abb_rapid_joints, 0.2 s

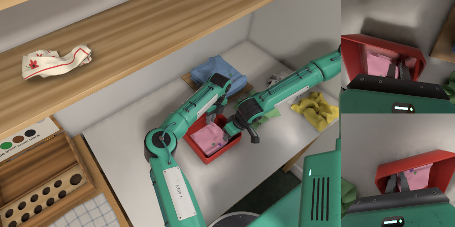R joints 117 45 -125 130 87 -53 81, 463 -149 33, 16 22 -96, -4 98 21, 13. L joints 93 -10 -98 64 98 -97 -104, 574 -140 32, -9 21 -97, 5 -98 -21, 13. Torso joints 473. Base. Camera 134 279 938, 52 -26 -81, -53 -84 -7
T_ROB_R: MoveAbsJ [116.7,45.2,-124.7,130.3,86.5,-53.0,81.4], vmax, fine, tool0;
T_ROB_R: g_MoveTo 13.1;
T_ROB_L: MoveAbsJ [93.3,-9.7,-98.3,63.5,98.2,-96.5,-104.0], vmax, fine, tool0;
T_ROB_L: g_MoveTo 13.1;
Set_torso [473.4];
Set_base [0.0,0.0,0.0];

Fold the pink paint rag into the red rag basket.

T_ROB_R: MoveAbsJ [116.9,46.0,-124.8,130.4,87.0,-53.2,80.5], vmax, fine, tool0;
T_ROB_R: g_MoveTo 24.3;
T_ROB_L: MoveAbsJ [93.2,-10.4,-98.2,62.5,98.1,-96.7,-104.2], vmax, fine, tool0;
T_ROB_L: g_MoveTo 24.3;
